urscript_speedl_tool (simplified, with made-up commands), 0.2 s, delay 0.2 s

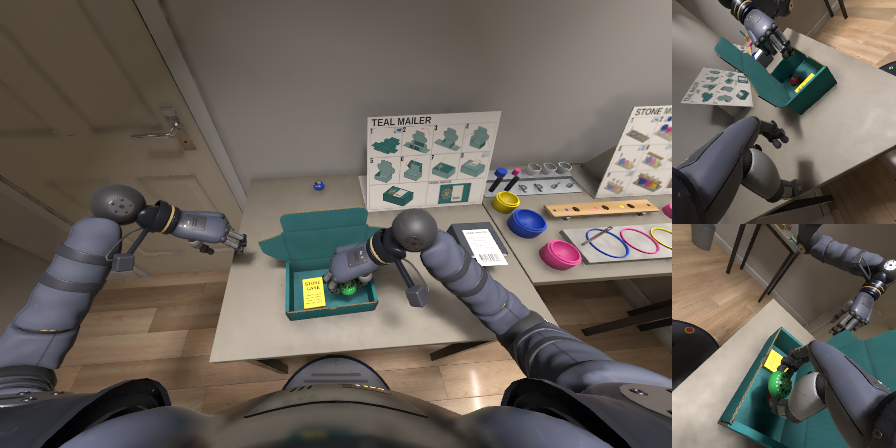R 28 499 201, 0 100 5, -99 0 -12, 36, tips 15 21 124, 24 71 125, 6 71 126, -10 43 56, -22 42 51. L -281 492 292, -1 99 14, -99 1 -11, 58, tips 15 -10 125, 24 -83 125, 6 -83 125, -10 -40 66, -22 -39 60. Base. Head 0 53. Camera 605, 0 80 60, 100 0 0

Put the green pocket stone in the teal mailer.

right: speedl(in_tool([0.002, -0.001, 0.053, 0.00, 0.00, 0.00]), a=5)
right: rq_move(200)
right: set_thumb([0.000, 0.000, 0.000])
right: set_index([0.000, 0.000, 0.000])
right: set_middle([0.000, 0.000, 0.000])
right: set_ring([0.000, 0.000, 0.000])
right: set_little([0.000, 0.000, 0.000])
left: speedl(in_tool([0.000, 0.000, 0.000, 0.00, 0.00, 0.00]), a=5)
left: rq_move(100)
left: set_thumb([0.000, 0.000, 0.000])
left: set_index([0.000, 0.000, 0.000])
left: set_middle([0.000, 0.000, 0.000])
left: set_ring([0.000, 0.000, 0.000])
left: set_little([0.000, 0.000, 0.000])
set_base([0.000, 0.000, 0.00])
set_head([0.00, 0.00])
